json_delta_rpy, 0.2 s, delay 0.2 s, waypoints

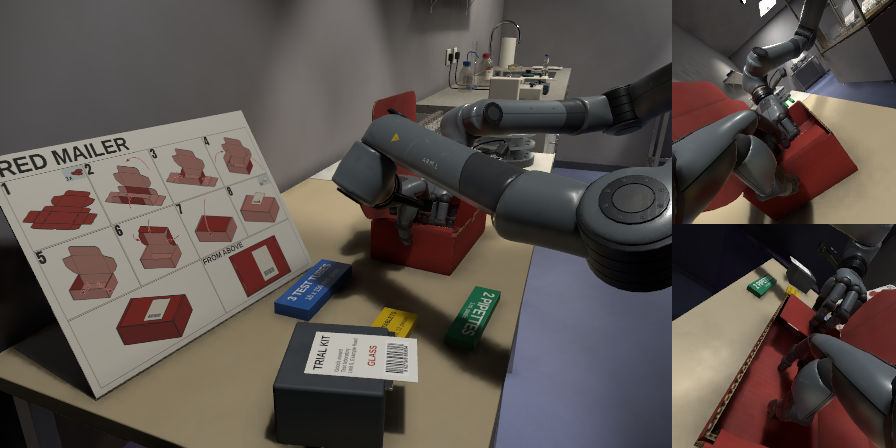R 556 -91 19, 0 0 -100, 19 98 0, 26, tips 17 17 123, 26 75 125, 6 44 75, -13 40 67. L 579 43 71, -2 -40 -92, 8 91 -40, 40, tips 17 -18 123, 26 -75 125, 6 -75 124, -13 -40 67. Base. Camera 355 867 404, 39 -85 -36, -91 -41 -1

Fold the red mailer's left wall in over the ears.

{"right": {"position": {"x": -0.8, "y": -2.5, "z": -12.9}, "rotation": {"roll": -0.4, "pitch": 0.4, "yaw": 0.2}, "grip": 0.26, "thumb": {"thumb_x": -1.4, "thumb_y": 0.1, "thumb_z": 0.0}, "index": {"index_x": 0.0, "index_y": 1.3, "index_z": 1.1}, "middle": {"middle_x": 0.0, "middle_y": 0.0, "middle_z": 0.1}, "ring": {"ring_x": -0.1, "ring_y": 0.0, "ring_z": 0.1}}, "left": {"position": {"x": 1.3, "y": -1.7, "z": -12.2}, "rotation": {"roll": 12.4, "pitch": -0.5, "yaw": -0.1}, "grip": 0.22, "thumb": {"thumb_x": -0.1, "thumb_y": -8.1, "thumb_z": -0.8}, "index": {"index_x": 0.0, "index_y": 3.0, "index_z": -0.5}, "middle": {"middle_x": 0.0, "middle_y": 2.7, "middle_z": -0.6}, "ring": {"ring_x": 0.0, "ring_y": -0.3, "ring_z": -2.3}}}
